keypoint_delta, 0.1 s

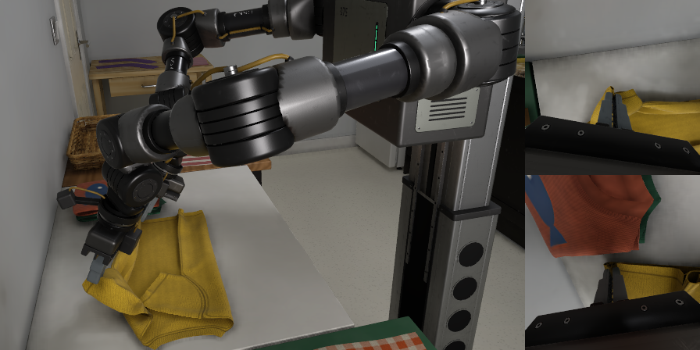R -299 547 1034, -51 85 -14, 81 53 23, 4. L -298 494 718, -43 90 5, 12 0 99, 4. Base. Camera 574, -1 40 92, 100 2 0

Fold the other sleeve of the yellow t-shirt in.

R500500500504503501496498499 L515508503494497505493497496 B500500500
